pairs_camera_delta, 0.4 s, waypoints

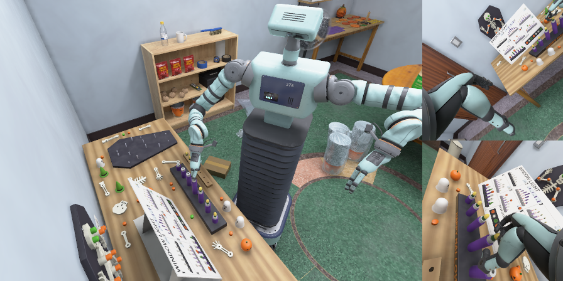R -66 159 1077, 1 76 65, -23 63 -74, 27, tips 14 12 90, 13 67 91, 5 37 62. L 462 127 741, 2 76 65, 80 -40 45, 81, tips 13 10 103, 18 -89 104, 3 -90 105. Base. Camera 957, -2 -76 -65

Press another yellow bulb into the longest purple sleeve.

R: position x=+1 y=+14 z=+15 rotation rx=+0.3 ry=+0.0 rz=-0.1 grip=-1 thumb thumb_x=-1 thumb_y=+0 thumb_z=+0 index index_x=+0 index_y=+0 index_z=+0 middle middle_x=+0 middle_y=+1 middle_z=+0 | L: position x=+2 y=-1 z=+1 | base forward=+0 left=+0 turn_left=+0.0
